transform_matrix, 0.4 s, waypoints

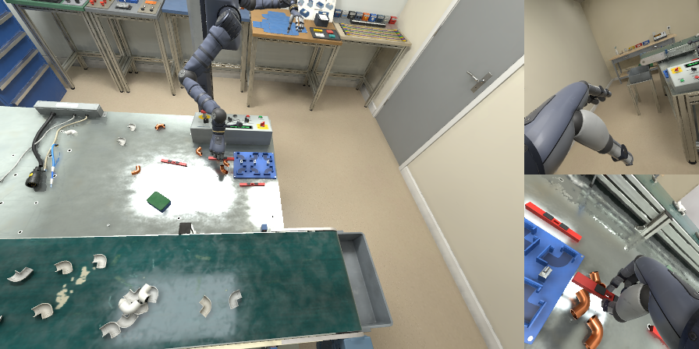R 49 -734 72, 0 0 -100, -3 -100 0, 4, tips 15 32 124, 16 59 125, 6 44 66, -10 41 59, -22 40 54. L 502 220 328, -11 -57 -81, -37 78 -50, 96, tips 15 12 123, 21 -106 124, 4 -106 125, -13 -107 122, -28 -104 102. Base. Camera 111 -1456 1011, 13 55 -83, 99 -5 13
right matrix: 1.000 -0.029 -0.002 0.049 -0.029 -1.000 -0.003 -0.734 -0.002 0.003 -1.000 0.072; gripper: 0.004; thumb: 0.015 0.032 0.124; index: 0.016 0.059 0.125; middle: 0.006 0.044 0.066; ring: -0.010 0.041 0.059; little: -0.022 0.040 0.054
left matrix: -0.925 -0.366 -0.106 0.502 -0.245 0.784 -0.570 0.220 0.292 -0.501 -0.815 0.328; gripper: 0.096; thumb: 0.015 0.012 0.123; index: 0.021 -0.106 0.124; middle: 0.004 -0.106 0.125; ring: -0.013 -0.107 0.122; little: -0.028 -0.104 0.102
base: 0.000 0.000 0.000

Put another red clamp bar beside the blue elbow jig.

right matrix: 0.991 -0.131 -0.001 0.049 -0.131 -0.991 -0.002 -0.795 -0.001 0.002 -1.000 0.074; gripper: 0.000; thumb: 0.016 0.039 0.122; index: 0.017 0.054 0.123; ring: -0.010 0.041 0.060; little: -0.021 0.040 0.054
left matrix: -0.925 -0.366 -0.106 0.502 -0.245 0.784 -0.570 0.220 0.291 -0.501 -0.815 0.328
